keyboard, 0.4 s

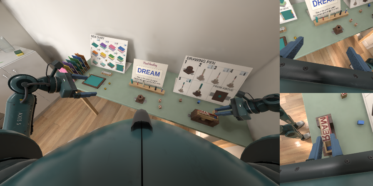R 464 509 247, -50 84 21, 39 0 92, 21. L -258 354 319, 58 63 52, 58 13 -80, 110. Base. Camera 647, 0 79 61, 100 0 0

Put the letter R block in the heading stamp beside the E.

R> d4 f20 s2 q1 x21
